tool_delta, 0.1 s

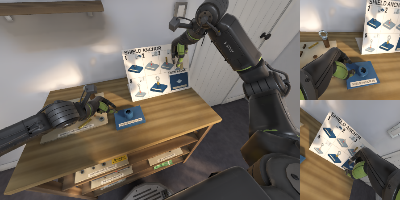R 120 238 479, 0 100 0, -33 0 94, 8, tips 15 30 124, 15 63 125, 6 44 75, -10 40 66, -21 39 60. L -170 401 339, 60 76 24, 46 -8 -89, 10, tips 15 -29 124, 15 -65 126, 7 -43 70, -10 -40 62, -21 -39 57. Base. Camera 499, 0 71 70, 100 0 0

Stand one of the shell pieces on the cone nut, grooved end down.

R500500500500500500499t500500500i499500500m500500499r500500500l500500499 L452483465507475484501t500500500i500500500m500500502r500500502l500500502 B500500500
